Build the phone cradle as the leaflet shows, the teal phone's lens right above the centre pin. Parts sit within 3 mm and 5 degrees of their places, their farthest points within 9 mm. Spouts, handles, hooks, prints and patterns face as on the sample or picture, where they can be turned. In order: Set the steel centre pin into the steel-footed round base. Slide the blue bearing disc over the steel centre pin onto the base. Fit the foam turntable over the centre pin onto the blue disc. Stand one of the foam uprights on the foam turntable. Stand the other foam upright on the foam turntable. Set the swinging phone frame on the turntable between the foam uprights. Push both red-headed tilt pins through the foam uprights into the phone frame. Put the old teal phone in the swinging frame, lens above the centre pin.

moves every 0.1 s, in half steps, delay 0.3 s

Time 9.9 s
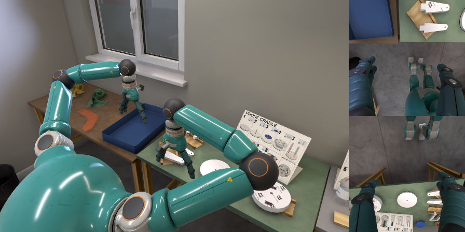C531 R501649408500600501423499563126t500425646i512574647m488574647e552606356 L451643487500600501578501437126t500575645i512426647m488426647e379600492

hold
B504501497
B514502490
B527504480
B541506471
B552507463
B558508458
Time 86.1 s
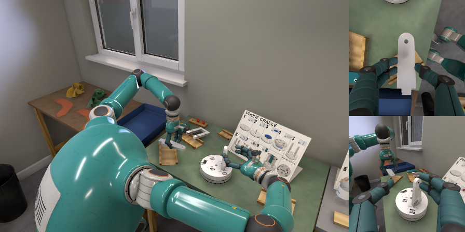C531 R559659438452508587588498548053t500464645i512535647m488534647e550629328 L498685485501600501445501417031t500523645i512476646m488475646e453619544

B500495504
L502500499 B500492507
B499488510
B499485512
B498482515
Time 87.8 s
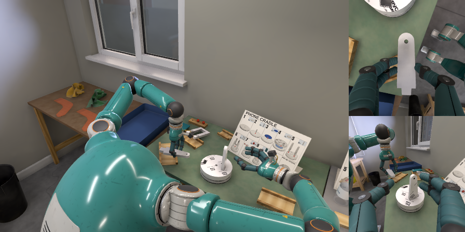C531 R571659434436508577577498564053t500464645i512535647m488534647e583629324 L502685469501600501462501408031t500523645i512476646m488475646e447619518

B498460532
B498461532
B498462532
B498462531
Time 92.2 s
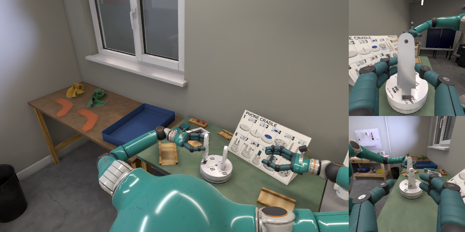C531 R594659432413508549549498587053t500464645i512535647m488534647e644629333 L534677470590501457457505410031t500523645i512476646m488475646e423684449

L500506497501498502500
L500512497503498503500e500510494
hold
hold
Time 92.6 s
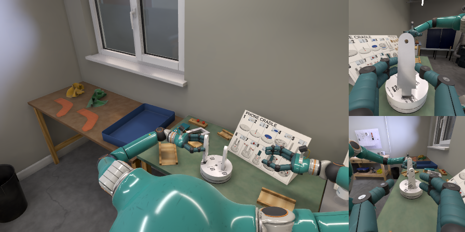C531 R594659432413508549549498587053t500464645i512535647m488534647e644629333 L534678470590501457457505410031t500524645i512476646m488475646e423685448

hold
L500504500
L500508500499500498500e508516493
L500508500e511520491
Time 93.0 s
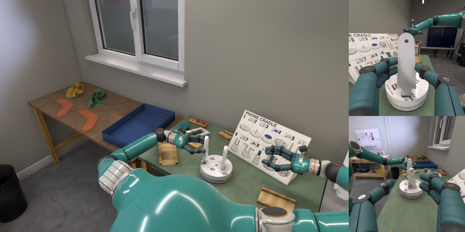C531 R594659432413508549549498587053t500464645i512535647m488534647e644629333 L534680469591502458458506409031t500524645i512476646m488475646e423686447

L501506502e511518491
L500506500e509514492
L500508500e506514492
hold
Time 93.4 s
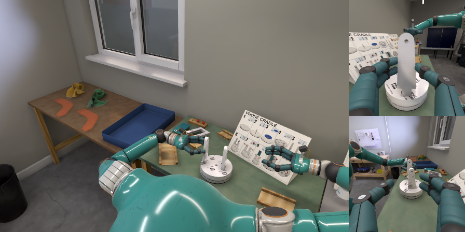C531 R594659432413508549549498587053t500464645i512535647m488534647e644629333 L534681469591502458458506409031t500524645i512476646m488475646e424689446

L500506500
L500506500
hold
hold
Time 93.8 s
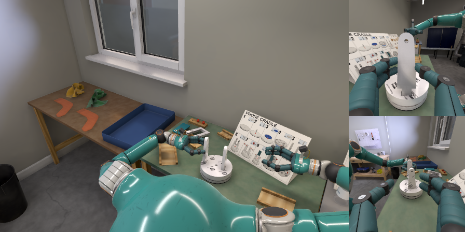C531 R594659432413508549549498587053t500464645i512535647m488534647e644629333 L534681470591501458458506409031t500524645i512476646m488475646e426691445

L500512500
L500520500e508516491
L500530500e511524485
L500536500e511524485
L500544500t500477491i500518494m500516495e510524484
L500548500e510524484
L500548500e510522484
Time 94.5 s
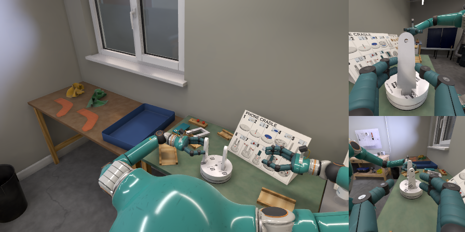C531 R594659431413508549549498587053t500464645i512535647m488534647e644629333 L534682469591500458458506409031t500524645i512476646m488475646e427694444

L501544502e508518485
L500538500
hold
hold
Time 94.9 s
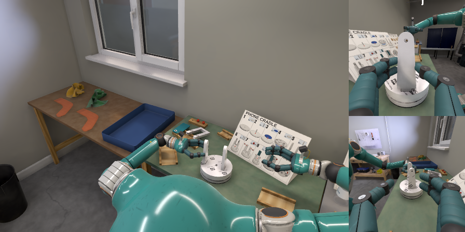C531 R594659431413508549549498587053t500464645i512535647m488534647e644629333 L534686469591500458458507409031t500524645i512475646m488475646e430698441

hold
L502532499500500503500
L500536500e512518487
L500534500498500504500e511516488
hold
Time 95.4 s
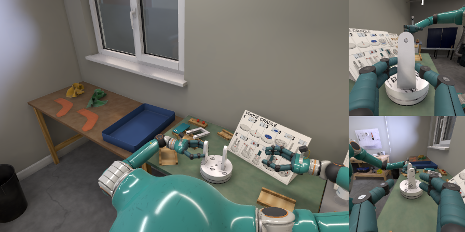C531 R594659431413508549549498587053t500464645i512535647m488534647e644629333 L534687469591500458458507409031t500523645i512475646m488475646e430699441

hold
L502516499t500488496i500510497m500509498
L502502499t500501500i500501500m500501500
L500500500t500502500i500499500m500499500
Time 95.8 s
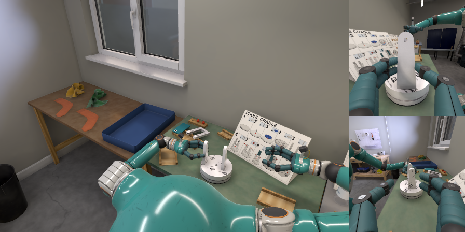C531 R594659431413508549549498587053t500464645i512535647m488534647e644629333 L534687470591498458458507409031t500523645i512475646m488474646e432700439

Lt500503500i500497500m500498500
Lt500503500i500496500m500496500
Lt500508500i500492500m500492500
Lt500508500
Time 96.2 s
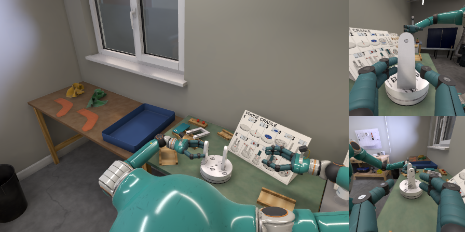C531 R594659432413508549549498587053t500464645i512535647m488534647e644629333 L534687470591500458458506409035t500526645i512474647m488473646e431700440

Lt500507500m500496500
hold
L484500506
L462500517
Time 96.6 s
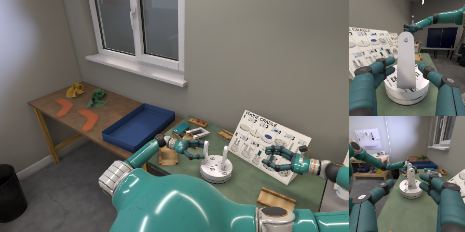C531 R594659432413508549549498587053t500464645i512535647m488534647e644629333 L534687470591500458458506409050t500533645i512467647m488466646e431700440

L443486528
L431466533498496504500
L428444533498492510500
L430430532498490513500
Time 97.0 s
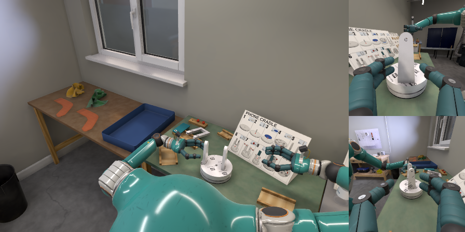C531 R594659432413508549549498587053t500464645i512535647m488534647e644629333 L529687472591500458458505409053t500536645i512466647m488466646e429699439

L441432527498490513500
L454444521498492510500
L474466512500494506500
L490488503
